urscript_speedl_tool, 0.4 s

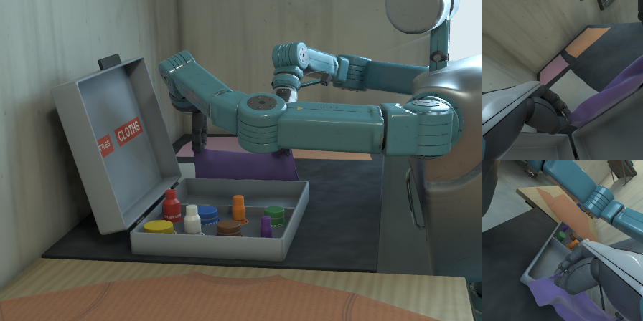R 87 420 1681, 0 100 0, -33 0 -94, 0, tips 15 43 122, 22 56 125, 4 54 124. L -113 419 1721, 0 100 0, -11 0 -99, 0, tips 16 -42 123, 22 -56 125, 4 -56 124. Base. Camera 540, -1 25 97, 100 3 0

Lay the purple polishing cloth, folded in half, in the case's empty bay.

speedl(in_tool([0.009, 0.080, 0.047, 0.01, 0.00, 0.00]), a=5) # right
rq_move(255) # right
set_thumb([0.000, 0.000, 0.000]) # right
set_index([0.000, 0.000, 0.000]) # right
set_middle([0.000, 0.000, 0.000]) # right
speedl(in_tool([-0.010, 0.081, 0.045, 0.01, -0.02, 0.00]), a=5) # left
rq_move(254) # left
set_thumb([0.000, 0.000, 0.000]) # left
set_index([0.000, 0.000, 0.000]) # left
set_middle([0.000, 0.000, 0.000]) # left
set_base([0.000, 0.000, 0.000])
